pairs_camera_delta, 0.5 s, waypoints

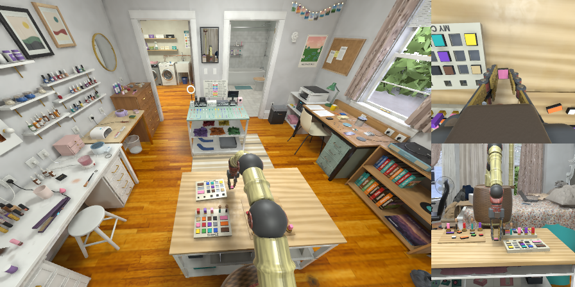R 136 355 1211, 0 79 61, 99 -9 12, 27. Base. Camera 1092, 0 -79 -62

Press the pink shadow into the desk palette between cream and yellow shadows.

position x=-84 y=-9 z=+31 rotation rx=+0.0 ry=+0.8 rz=+0.7 grip=-9 | base forward=+0 left=+0 turn_left=+0.0
